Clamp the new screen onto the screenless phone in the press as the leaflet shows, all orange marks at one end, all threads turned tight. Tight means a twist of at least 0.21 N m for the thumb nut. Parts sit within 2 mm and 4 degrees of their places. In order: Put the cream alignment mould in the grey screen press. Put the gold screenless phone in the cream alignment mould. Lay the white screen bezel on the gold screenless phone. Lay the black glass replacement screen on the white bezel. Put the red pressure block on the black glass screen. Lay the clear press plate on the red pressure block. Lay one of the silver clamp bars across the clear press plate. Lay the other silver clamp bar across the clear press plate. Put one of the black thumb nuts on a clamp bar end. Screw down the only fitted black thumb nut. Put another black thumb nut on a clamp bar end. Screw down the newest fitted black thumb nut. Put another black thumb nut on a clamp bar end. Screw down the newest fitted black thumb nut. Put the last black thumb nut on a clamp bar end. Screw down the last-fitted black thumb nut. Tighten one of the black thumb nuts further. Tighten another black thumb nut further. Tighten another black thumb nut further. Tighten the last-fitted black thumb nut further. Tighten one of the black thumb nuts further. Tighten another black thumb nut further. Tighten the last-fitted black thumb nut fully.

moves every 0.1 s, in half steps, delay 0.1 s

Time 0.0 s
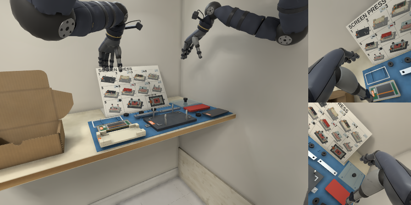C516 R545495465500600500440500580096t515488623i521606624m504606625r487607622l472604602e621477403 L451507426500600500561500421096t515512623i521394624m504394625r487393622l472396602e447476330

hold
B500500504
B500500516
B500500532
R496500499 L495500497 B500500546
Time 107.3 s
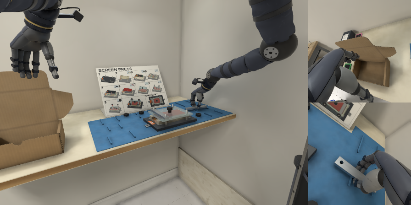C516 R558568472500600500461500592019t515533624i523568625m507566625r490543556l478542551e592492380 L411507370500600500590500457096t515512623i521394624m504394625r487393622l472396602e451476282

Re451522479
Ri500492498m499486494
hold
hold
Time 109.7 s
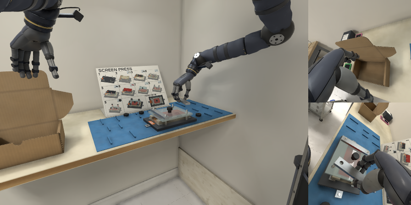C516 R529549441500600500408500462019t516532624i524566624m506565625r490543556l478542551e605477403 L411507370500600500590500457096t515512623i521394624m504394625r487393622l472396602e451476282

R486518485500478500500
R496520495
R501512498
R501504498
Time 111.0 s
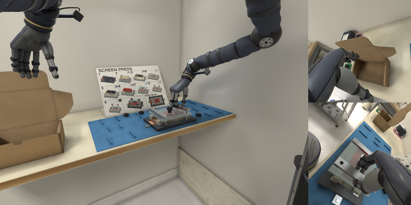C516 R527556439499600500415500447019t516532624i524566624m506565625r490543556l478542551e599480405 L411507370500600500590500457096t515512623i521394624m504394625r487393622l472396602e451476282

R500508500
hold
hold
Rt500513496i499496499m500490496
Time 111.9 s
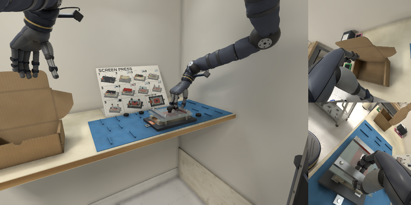C516 R527558439499600500415500447023t516530624i524568624m506567625r490543556l478542551e599480405 L411507370500600500590500457096t515512623i521394624m504394625r487393622l472396602e451476282

Ri501500500m500501500
Rt500499500i500497500
Ri500496500
Rt500498500
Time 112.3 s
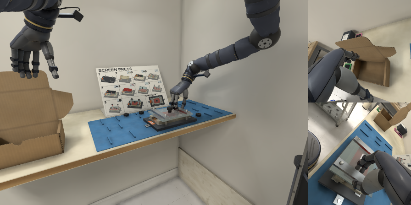C516 R527558439499600500415500447024t516529624i524568625m506568625r490543556l478542551e599480405 L411507370500600500590500457096t515512623i521394624m504394625r487393622l472396602e451476282

hold
R500496500t500495500i500502500m500504500
R503470499500504500500t500490500i499508500m500507500r500500503l500499501
R509446501500510500500t500492501r500498506l501498505
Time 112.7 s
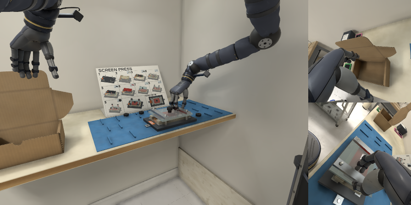C516 R527555439499600500415500448032t515523624i524569625m506572625r490543557l478542551e600479405 L411507370500600500590500457096t515512623i521394624m504394625r487393622l472396602e451476282

R518452502500522500500m500504500r500499504l501497505
R524470504500532500500i500502501r500498506l501499506
R525486505498538499500
R525494505498538499500
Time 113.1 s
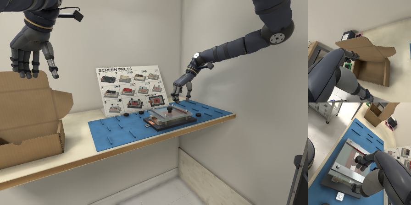C516 R532548440500600500405500468042t515518625i524575625m506575625r490541564l479539558e608476399 L411507370500600500590500457096t515512623i521394624m504394625r487393622l472396602e451476282

R525498505500538500500r500500502l500500502
R525500505500538500500
R527502504500538500500
R527502504500538500500
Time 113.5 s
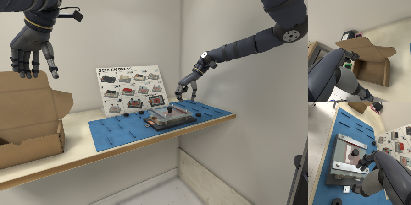C516 R538548441500600500400500497042t515518625i524575626m506575625r490541566l478539559e612476390 L411507370500600500590500457096t515512623i521394624m504394625r487393622l472396602e451476282

R525502505500538500500e506508448
R525502505500538500500
R525504505500538500500
R527506506501538498500
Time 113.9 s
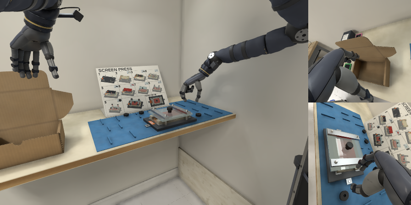C516 R544548442500600499403500526042t515518625i524575626m506575625r490541566l478539559e613477379 L411507370500600500590500457096t515512623i521394624m504394625r487393622l472396602e451476282

R527510506501538498500
R527514504500538500500
R527520504500538500500
R524528504500536500500e493506471
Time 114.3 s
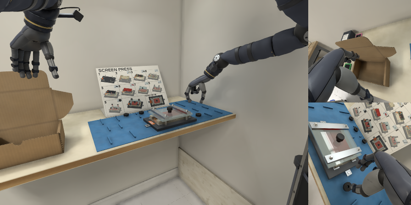C516 R550551443500600499415500553042t515518625i524575626m506575625r490541566l478539559e611480369 L411507370500600500590500457096t515512623i521394624m504394625r487393622l472396602e451476282

R519542503501530498500e503498495
R517552504501522498500e497502501
R509536501e491506499
hold
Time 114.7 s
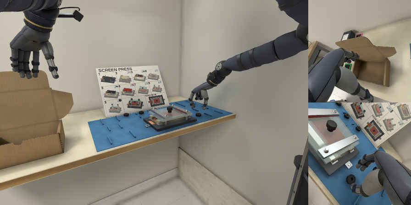C516 R553560444500600500425500566042t515518625i524575626m506575625r490541566l478539559e610480368 L411506370500600500590500457096t515512623i521394624m504394625r487393622l472396602e451476282

R500500500500500500500
hold
hold
R498500499 L499498497
B500500498
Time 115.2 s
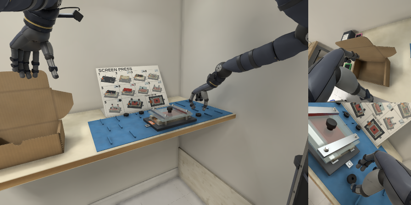C516 R553560444500600500425500566042t515518625i524575626m506575625r490541566l478539559e610481368 L411507370500600500590500457096t515512623i521394624m504394625r487393622l472396602e451476282

R497500501 L499500497 B500500496
R497500501 L498500496500498500500 B500500494
R496500499 L497500493 B500500493
R491500499500498500500 L497500491500498500500 B500500492
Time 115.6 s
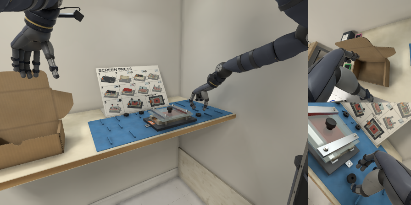C516 R554560444500600500426500567042t515518625i524575626m506575625r490541566l478539559e610481367 L411506371500600500590500456096t515512623i521394624m504394625r487393622l472396602e450476283

R487500501500496500500 L496500488500498500500 B500500491
R484498502 L493500486500498500500 B500500489
R484500502500496500500 L492500483500496500500 B500500488
R481500499 L491500482500496500500 B500500487
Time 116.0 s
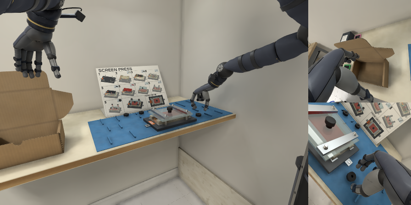C516 R555560444500600500426500568042t515518625i524575626m506575625r490541566l478539559e611482366 L412506372500600500589500455096t515512623i521394624m504394625r487393622l472396602e449477284

R480500501500496500500 L490500479500496500500 B500500486
R477500501500494500500 L490500476500494500500 B500500484
R474498502500494500500 L489500473500494500500 B500500483
R473498501500494500500 L489500471500494500500 B500500483
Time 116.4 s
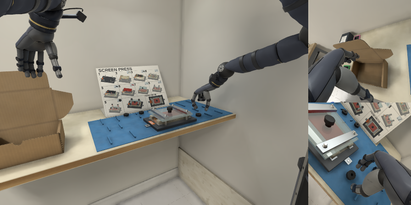C516 R556560444500600500427500568042t515518625i524575626m506575625r490541566l478539559e612483365 L412506374500600500589500455096t515512623i521394624m504394625r487393622l472396602e447477285

R470500501500494500500 L487500469500494500500 B500500482
R467500502502492501500 L485500468500494500500 B500500481
R467500502502492501500 L485500465500492500500 B500500479
R467500502500494500500 L484500463498492499500 B500500479
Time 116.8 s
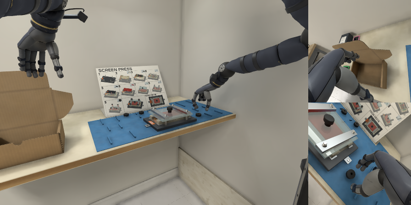C516 R557560444500600500427500568042t515518625i524575626m506575625r490541566l478539559e613485364 L412507375500600500589500454096t515512623i521394624m504394625r487393622l472396602e445478285

R464500502500492500500 L484500463498492499500 B500500478
R463498501500492500500 L483500462500492500500 B500500478
R461500500500492500500 L481500460500492500500e492496466 B500500477
R458500501500490500500 L480500458500492500500 B500500477
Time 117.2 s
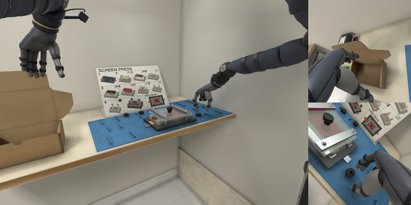C516 R558560444500600500428500569042t515518625i524575626m506575625r490541566l478539559e613488362 L413506375500600500588500453096t515512623i521394624m504394625r487393622l472396602e443478285

R459500504500490500500 L480498458500492500500 B500500476
R459498504500492500500 L481500456500490500500 B500500476
R459498504500492500500 L481500456500490500500 B500500476
R457500502500490500500e478514514 L481502456500490500500 B500500476
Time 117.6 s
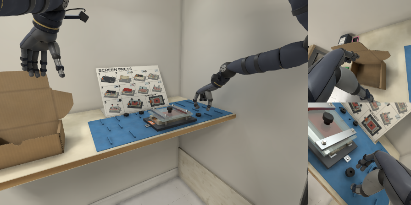C516 R558560444500600500428500570042t515518625i524575626m506575625r490541566l478539559e613490362 L413507376500600500588500453096t515512623i521394624m504394625r487393622l472396602e440478285

R457500502500490500500 L480500455500490500500 B500500475
R456500501500490500500 L480500455498490499500 B500500475
R456498504500490500500 L480498455500490500500 B500500476
R456498504500490500500 L480500455500492500500 B500500476
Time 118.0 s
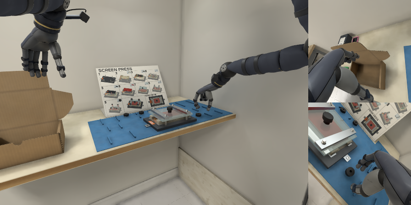C516 R559560444500600500428500570042t515518625i524575626m506575625r490541566l478539559e612493360 L413506376500600500588500453096t515512623i521394624m504394625r487393622l472396602e437477285

R457500502500490500500 L478500454500492500500 B500500476
R456500501500492500500 L480500455500490500500 B500500477
R457500502500492500500 L480500455500490500500e491486463 B500500478
R457500502500490500500 L481500456497490501500 B500500478
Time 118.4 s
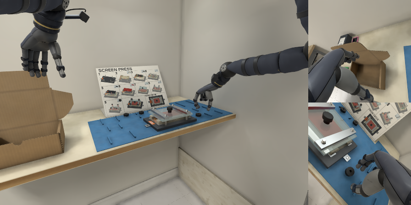C516 R558560444500600500428500570042t515518625i524575626m506575625r490541566l478539559e611495360 L413506376500600501588500453096t515512623i521394624m504394625r487393622l472396602e434475284

R460498502500490500500 L480500458498490499500 B500500478
R462500503499492502500 L481500460500492500500 B500500479
R462500503499492502500 L484500460500492500500 B500500480
R463500501500492500500 L484500460500492500500 B500500481
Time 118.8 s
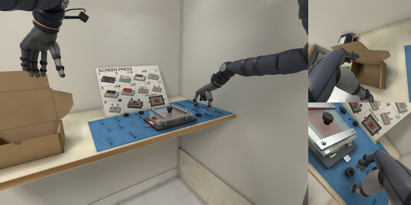C516 R558560444500600499428500569042t515518625i524575626m506575625r490541566l478539559e611496360 L413506376500600500588500453096t515512623i521394624m504394625r487393622l472396602e431473284

R463498501502492501500 L483500462500492500500 B500500482
R466498501500492500500 L483500464500492500500 B500500483
R467500502500492500500 L485500465500492500500 B500500483
R469500503500494500500 L485500468500494500500 B500500484
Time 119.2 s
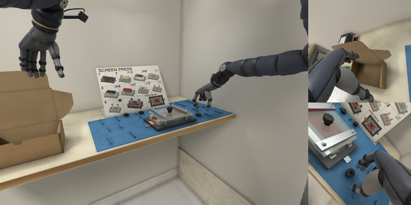C516 R557560444500600500427500569042t515518625i524575626m506575625r490541566l478539559e610497359 L413506375500600500589500454096t515512623i521394624m504394625r487393622l472396602e429471283

R472500503500494500500 L486500471500494500500 B500500486
R470500501500494500500 L487500472500494500500 B500500488
R473500501500494500500 L487500472498494499500 B500500489
R477498501500494500500e484504506 L488500475499494502500 B500500490
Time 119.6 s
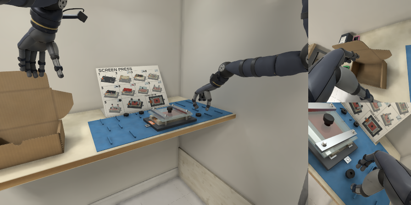C516 R556560444500600500427500569042t515518625i524575626m506575625r490541566l478539559e609498359 L412506374500600501589500454096t515512623i521394624m504394625r487393622l472396602e427468282

R480500501500496500500 L491500477499496502500 B500500491
R483500500500496500500 L493500481500496500500 B500500492
R484500502 L494500484 B500500494
R487500501502498501500 L495500487500498500500 B500500496
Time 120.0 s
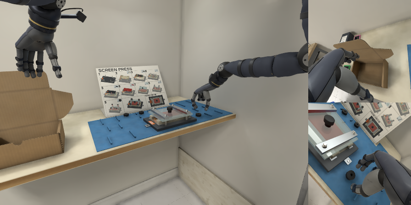C516 R556560444500600500426501568042t515518625i524575626m506575625r490541566l478539559e607498359 L412507373500600500589500455096t515512623i521394624m504394625r487393622l472396602e426466281

R488498499502498501500 L493500488500498500500 B500500497
R491500499500498500500 L495498489500498500500
R493500500 L497500493500498500500
R494500501500498500500 L499500494
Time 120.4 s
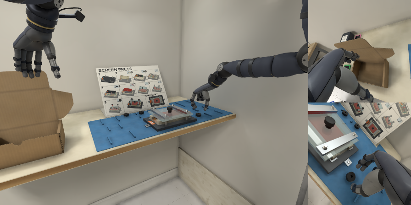C516 R554560444500600500426500567042t515518625i524575626m506575625r490541566l478539559e607499359 L411506372500600500590500455096t515512623i521394624m504394625r487393622l472396602e425465280

R494500501 L499500494
hold
L498500499
hold
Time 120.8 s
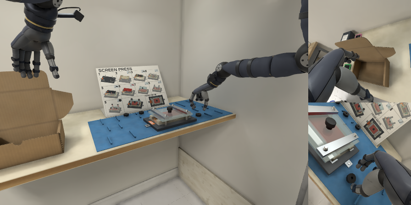C516 R553560444500600500426500567042t515518625i524575626m506575625r490541566l478539559e606499360 L411506371500600500590500456096t515512623i521394624m504394625r487393622l472396602e425464279

hold
hold
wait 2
R500498500e501508498 L500498500e497506501
Re503516499 Le496510502
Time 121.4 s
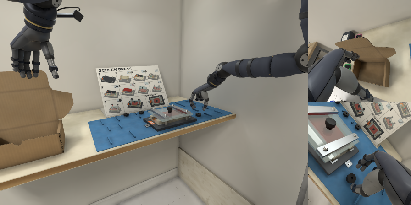C516 R553560444500600500426500567042t515518625i524575626m506575625r490541566l478539559e606499360 L411506371500600500590500456096t515512623i521394624m504394625r487393622l472396602e425464279

Re504520498 Le494512501
Re504522498 Le493514503
Re504524498 Le493518503
Re504528498 Le493520503
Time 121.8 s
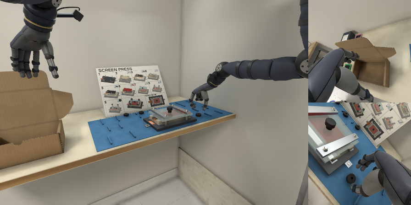C516 R553560444500600500426500567042t515518625i524575626m506575625r490541566l478539559e607504359 L411506371500600500590500456096t515512623i521394624m504394625r487393622l472396602e424468279

Re504532501 Le492524504
Re504536501 Le491526506
Re504538501 L500498500e490528508
R500498500e505538503 Le490528508
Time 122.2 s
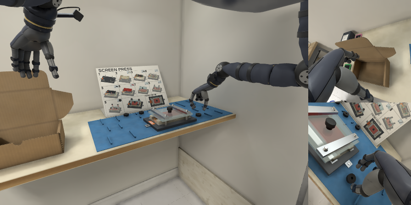C516 R553560444500600500426500567042t515518625i524575626m506575625r490541566l478539559e608512359 L411506371500600500590500456096t515512623i521394624m504394625r487393622l472396602e422473280

Re505538503 Le492530509
Re504538505 Le492530509
Re504538508 Le490530510
Re504540508 Le490530510
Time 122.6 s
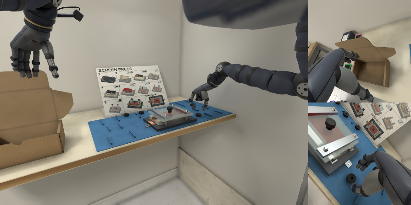C516 R553560444500600500426500567042t515518625i524575626m506575625r490541566l478539559e609520360 L411506371500600500590500456096t515512623i521394624m504394625r487393622l472396602e420480282

R500500500e502540508 Le491530513
Re502540508 Le491530513
Re502540511 Le491530513
Re501540513 Le493532514
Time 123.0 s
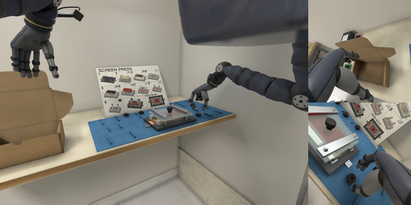C516 R553560444500600500426500567042t515518625i524575626m506575625r490541566l478539559e610529362 L411506371500600500590500456096t515512623i521394624m504394625r487393622l472396602e418487285

Re501538513 Le492532516
Re503538514 Le492530516
Re502538516 L500500500e492530516
R500502500e498532513 Le494526515
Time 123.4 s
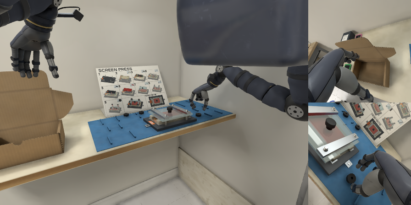C516 R553560444500600500426500567042t515518625i524575626m506575625r490541566l478539559e610538365 L411506371500600500590500456096t515512623i521394624m504394625r487393622l472396602e416493289

Re498526511 L500500500e495520514
Re499520509 Le496516509
Re500516507 Le497512508
L500502500
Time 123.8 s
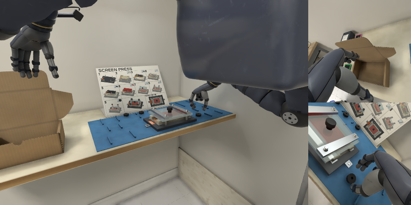C516 R553560444500600500426500567042t515518625i524575626m506575625r490541566l478539559e610542367 L411506371500600500590500456096t515512623i521394624m504394625r487393622l472396602e415497291

Re501506503 Le499506502
hold
hold
hold
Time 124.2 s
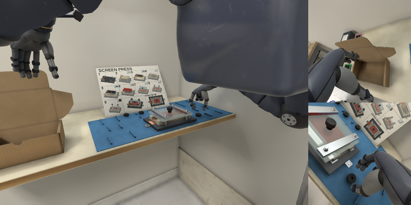C516 R553560444500600500426500567042t515518625i524575626m506575625r490541566l478539559e610543367 L411506371500600500590500456096t515512623i521394624m504394625r487393622l472396602e415498291

hold
Re514496505
Re538488516
Re552480523
Re555474525
